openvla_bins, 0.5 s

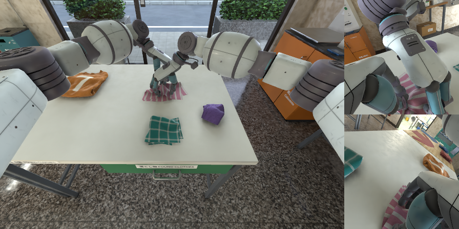R -37 -116 692, 0 65 76, -99 10 -9, 44, tips 22 26 153, 30 90 154, 6 90 154. L -45 -182 716, 0 87 50, -100 0 0, 0, tips 21 -49 154, 30 -64 155, 6 -62 153. Base. Head 0 48. Camera 1271, 0 -67 -74

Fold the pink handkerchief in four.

128 135 136 128 128 128 94 128 128 128 128 128 128 128 128 128 128 128 128 127 127 127 0 128 128 128 128 128 128 128 128 128 128 128 128 128 128
